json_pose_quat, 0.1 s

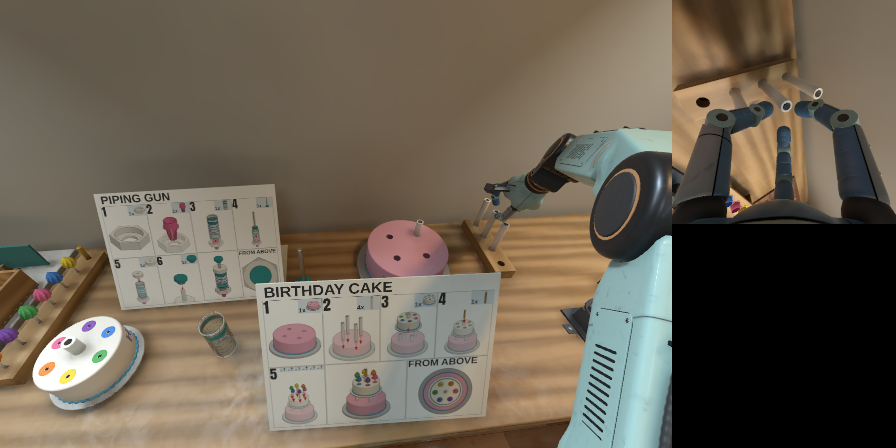R 605 -321 961, 46 -9 -88, 66 -63 41, 29, tips 0 -23 147, 20 11 147, -19 11 146. Base. Head -6 42. Camera 60 202 1445, 73 -7 -67, -10 -100 0
{"arm": {"position": [0.605, -0.321, 0.961], "rotation": [0.140, 0.881, 0.408, 0.196], "gripper": 0.029, "thumb": [0.000, -0.023, 0.147], "index": [0.020, 0.011, 0.147], "middle": [-0.019, 0.011, 0.146]}, "base": [0.000, 0.000, 0.000], "head": [-0.098, 0.740]}

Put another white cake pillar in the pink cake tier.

{"arm": {"position": [0.615, -0.323, 0.947], "thumb": [0.000, -0.022, 0.147], "index": [0.019, 0.011, 0.147]}}
